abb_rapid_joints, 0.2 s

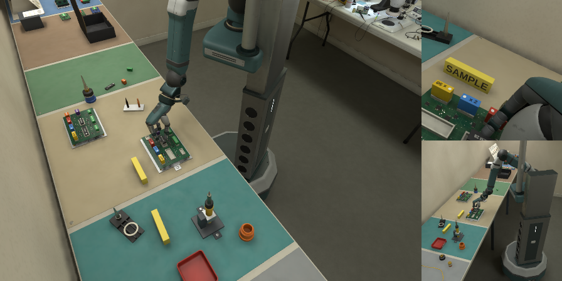R joints -83 51 115 -27 30, 101 546 46, -28 17 -94, 52 86 0, 4, tips 16 32 124, 16 57 126, 7 45 64. Torso joints 756. Base. Camera -426 1075 849, 33 -57 -75, -86 -51 1
MoveAbsJ [-82.6,51.3,114.9,-27.4,30.1], vmax, fine, tool0;
g_MoveTo 4.1;
Set_thumb [15.9,31.8,124.2];
Set_index [16.2,57.2,125.7];
Set_middle [6.5,44.5,63.8];
Set_torso [756.2];
Set_base [0.0,0.0,0.0];

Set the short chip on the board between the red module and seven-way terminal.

MoveAbsJ [-82.5,51.4,114.8,-27.5,30.6], vmax, fine, tool0;
g_MoveTo 0.0;
Set_thumb [16.7,36.6,123.1];
Set_index [16.9,52.1,124.2];
Set_middle [6.5,44.1,66.8];
